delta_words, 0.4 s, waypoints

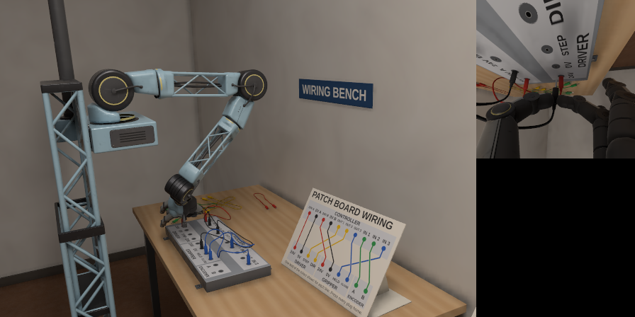R -258 659 1699, -7 67 74, -100 0 -10, 4, tips 0 -15 159, 30 95 176, 0 12 159, -30 94 176. Base. Camera 765, -1 24 97, 100 5 0

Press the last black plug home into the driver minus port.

R down 7 near 1 tipaway 0 close 4t500514491i500497501m500480488r500497502 B500500500
